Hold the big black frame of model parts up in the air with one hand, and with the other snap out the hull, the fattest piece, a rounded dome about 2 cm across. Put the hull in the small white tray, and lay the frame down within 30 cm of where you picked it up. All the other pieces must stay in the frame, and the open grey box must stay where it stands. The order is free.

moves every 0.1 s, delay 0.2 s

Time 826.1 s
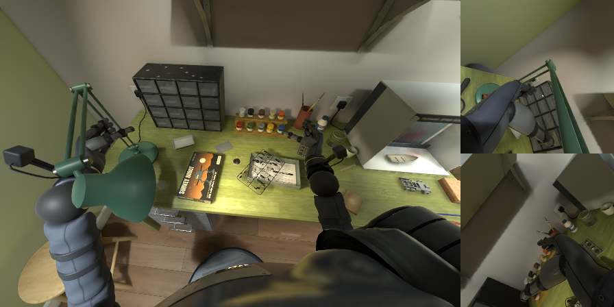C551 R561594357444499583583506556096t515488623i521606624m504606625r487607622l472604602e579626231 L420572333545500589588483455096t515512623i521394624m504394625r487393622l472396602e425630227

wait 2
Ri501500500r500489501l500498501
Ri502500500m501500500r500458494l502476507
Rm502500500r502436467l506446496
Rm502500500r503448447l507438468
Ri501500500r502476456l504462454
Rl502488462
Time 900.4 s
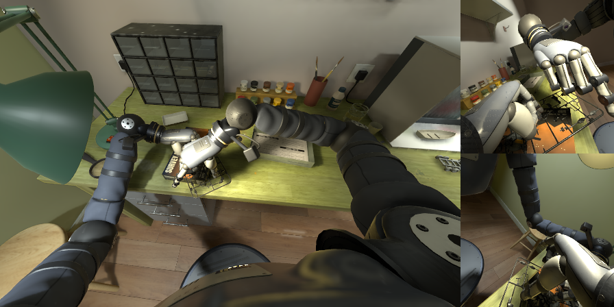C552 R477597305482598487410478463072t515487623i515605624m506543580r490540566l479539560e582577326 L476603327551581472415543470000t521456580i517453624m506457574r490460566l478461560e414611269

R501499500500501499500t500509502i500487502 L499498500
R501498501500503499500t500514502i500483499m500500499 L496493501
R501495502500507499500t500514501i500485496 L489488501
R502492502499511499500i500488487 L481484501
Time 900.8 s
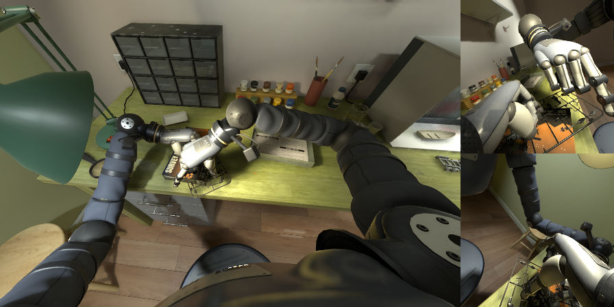C552 R477597305482598488409479464065t515491624i515598625m506543575r490540566l479539560e582576326 L476602328551581472415543470000t521456580i517453624m506457574r490460566l478461560e414611269

R504489503499514499500t500505500i501488484 L472484499
R504487504499516498500i501489488 L464487497
R503488505499517498500t500500497i501492494 L458491495
R502489507499517498500t500504493i500498499 L455493493
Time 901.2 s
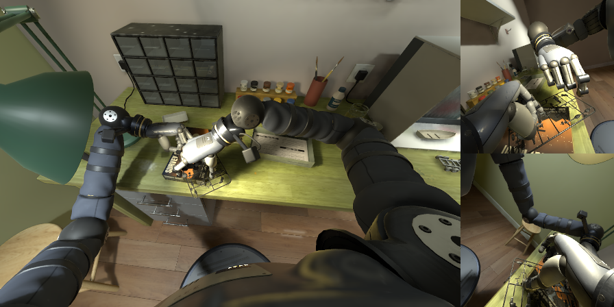C552 R478594306482598489405480478042t515504626i516580613m506543575r490540566l479539560e585574325 L468596328551581472415543470000t521456580i517453624m506457574r490460566l478461560e410608270

R501491510500518498500t501510486i500497500 L454494493e470486488
R499494515500518498500t500511484 L453495493e467482487
R496496520499518498500t500510488 L453495493e468480486
R495498522499517498500t500505497 L455495493e469477486
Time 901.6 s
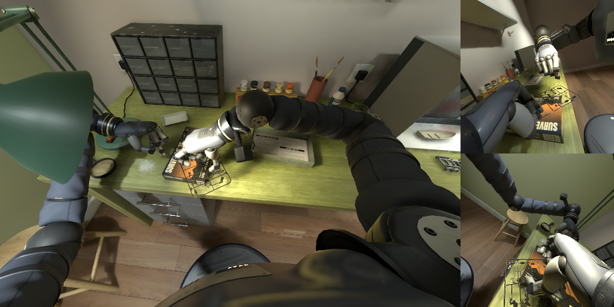C552 R479589310483598494402483507031t516512616i516573608m506543575r490540566l479539560e586569326 L447592325551581472415543470000t521456580i517453624m506457574r490460566l478461560e400604266

R495499523499517498500t499500501i500497499m500500499r500500499l500500499 L458495494e473477488
R495500523499517498500t501502499i500500499r500501500l501500500 L462495494e480481491
R494500524499518498500t500502497i500499499 L470496495e486486493
R494500525499518497500t501505497i501497499m500500498r500500498l500501498 L480498497e490489495
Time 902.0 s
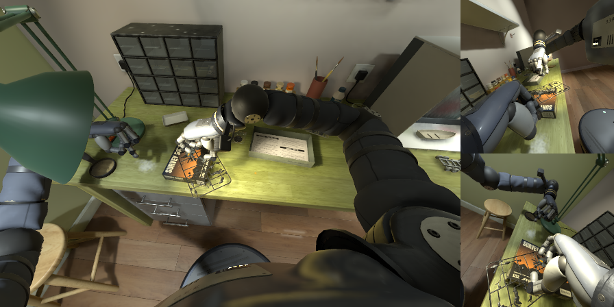C552 R477588320484599496406487533024t516518609i517571607m506543574r490540566l478539559e584567328 L427590322551581472415544470000t521456580i517453624m506457574r490460566l478461560e386594260

R494499525499518497500t500500499i500500501m500500501r500499500l500501500 L489499499e493492497
R495499524500518498500t501501500i500502501m500500501r500500501l500500501
R495500523500517498500l500500501
R494500522500517498500t500501500e484494505
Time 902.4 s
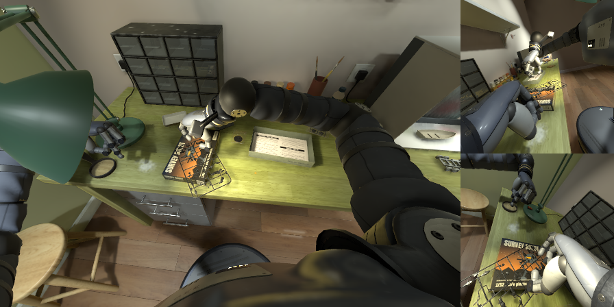C552 R474588331487599498418491557020t516521606i517570607m506543574r490540565l479540559e578566330 L420589321551581472415544470000t521456580i517453624m506457574r490460566l478461560e382589257

R493500521499517498500e481493505
R491501520499518498500e478494505
R490502519499518498500e477494505
R489502517500518498500e474496504
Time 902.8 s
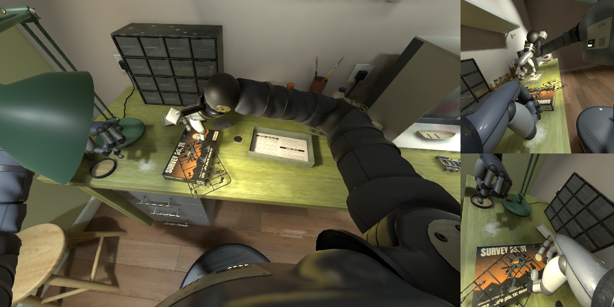C552 R472588340489599499433493574021t517522606i517572608m506543574r490540566l479540559e571564332 L420589321551581472415543470000t521456580i517453624m506457574r490460566l478461560e381589257

R489502516500517498500e473497503
R489502515500517498500e475495503
R489502516499517498500
R488502517499518498500
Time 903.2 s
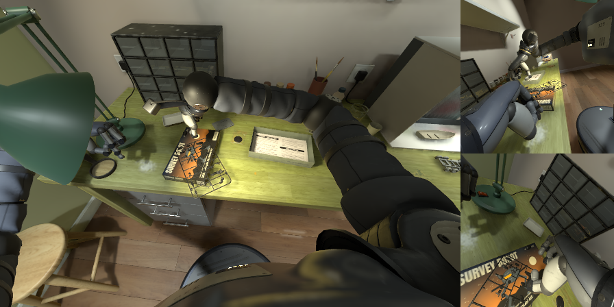C552 R467590348493600501458497591021t517522606i517572608m506543574r490540566l479540559e561562334 L420590321551581472415543470000t521456580i517453624m506457574r490460566l478461560e382589257

R488502516499518497500
R489502515500517497500
R490503516500517498500
R490505515499516498500
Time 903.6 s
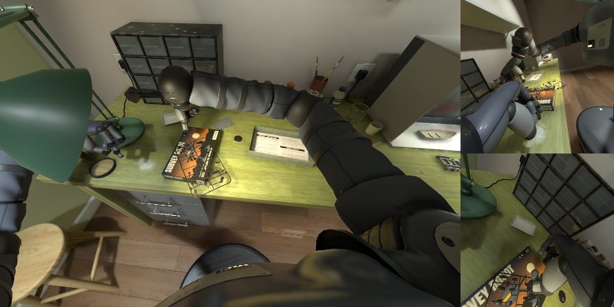C552 R464590354496600500480499598021t517522606i517572608m506543574r490540566l479540559e550560334 L421590320551581473415543469000t521456580i517453624m506457574r490460566l478461560e384590256

R491509513499514498500
R493515510500510499500
R496517506501506500500
R499514502501503500500
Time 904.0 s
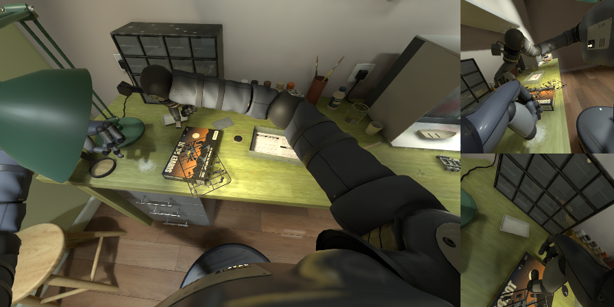C552 R458593362500600499507501600021t517522606i517572608m506543574r490540566l479540559e537559333 L420589321551581472415543470000t521456580i517453624m506457574r490460566l478461560e381589258

R500509500500501500500
hold
hold
R500500500
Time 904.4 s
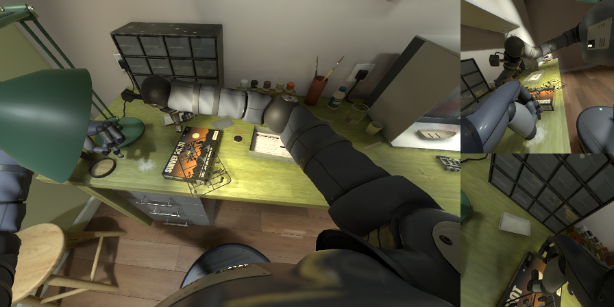C552 R457598363500600500511500599021t517522606i517572608m506543574r490540566l479540559e535562332 L420589321551581472415543470000t521456580i517453624m506457574r490460566l478461560e381589257

hold
R500502500
R499506500
R498512501
R498517502
R499518501e500505499
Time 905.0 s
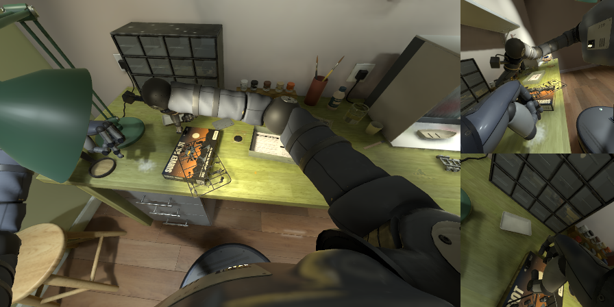C552 R457600363500600500511500599021t517522606i517572608m506543574r490540566l479540559e535562332 L420589321551581472415543470000t521456580i517453624m506457574r490460566l478461560e381589258

R499515500
R500510500
R500507500
hold
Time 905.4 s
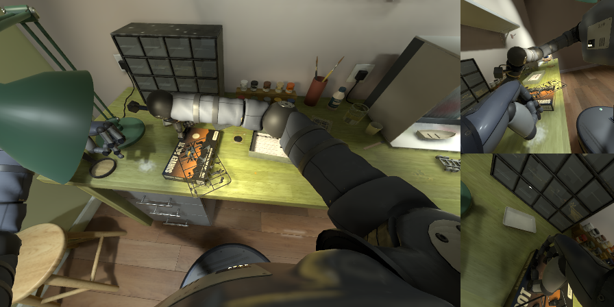C552 R456607363500600500511500599021t517522606i517572608m506543574r490540566l479540559e534565331 L420589321551581472415543470000t521456580i517453624m506457574r490460566l478461560e381589257

R500501500
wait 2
R500501500
R500502500
R500503500
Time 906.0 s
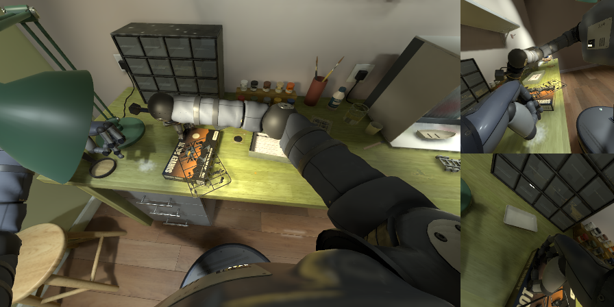C552 R456609363500600500511500599021t517522606i517572608m506543574r490540566l479540559e534567331 L420589321551581472415543470000t521456580i517453624m506457574r490460566l478461560e381589257

R500503500
R500504500
R500504500
R501505500t501505500i500496501
